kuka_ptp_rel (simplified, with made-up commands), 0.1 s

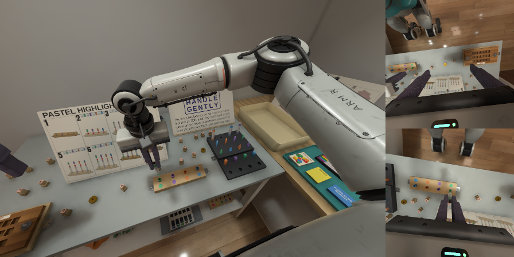R joints 104 8 -105 90 -75 78 -101, 429 17 916, -1 0 -100, 2 100 0, 12. L joints 125 64 -96 109 -67 109 -132, 380 315 1093, 0 0 -100, 0 100 0, 128. Torso joints 336. Base. Head -19 42. Camera 149 -27 1311, 70 -24 -67, -33 -95 0

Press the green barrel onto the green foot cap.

R: PTP_REL {A1 -0.06, A2 -0.03, A3 -0.09, A4 0.18, A5 -0.11, A6 -0.13, A7 0.20}
R: GRIP(0.0)
L: PTP_REL {A1 0.01, A2 0.08, A3 0.01, A4 0.04, A5 -0.01, A6 0.01, A7 -0.03}
